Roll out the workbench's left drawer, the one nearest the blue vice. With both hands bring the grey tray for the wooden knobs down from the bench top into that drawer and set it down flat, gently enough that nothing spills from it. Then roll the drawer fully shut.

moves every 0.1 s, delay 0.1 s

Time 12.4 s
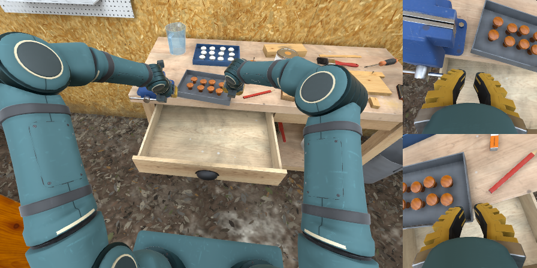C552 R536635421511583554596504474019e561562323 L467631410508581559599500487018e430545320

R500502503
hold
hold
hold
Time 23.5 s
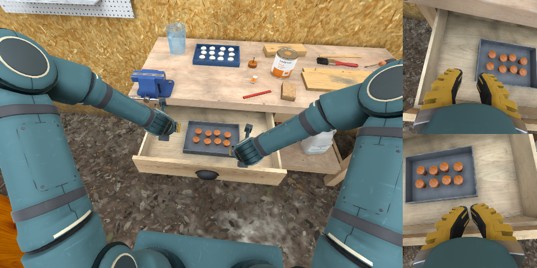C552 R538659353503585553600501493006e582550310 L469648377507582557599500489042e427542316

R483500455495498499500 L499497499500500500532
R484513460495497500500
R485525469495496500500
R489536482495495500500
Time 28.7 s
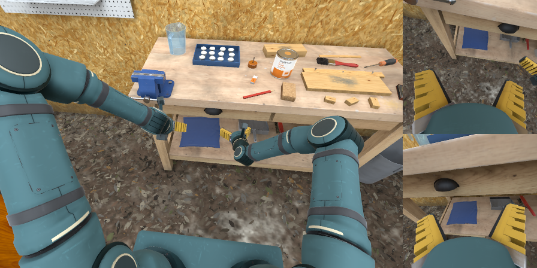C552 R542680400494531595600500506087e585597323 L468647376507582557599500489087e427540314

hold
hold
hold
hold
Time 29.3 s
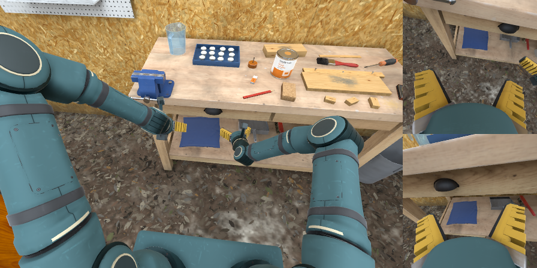C552 R542680400494531595600500506087e585597323 L468647376507582557599500489087e427540314

done
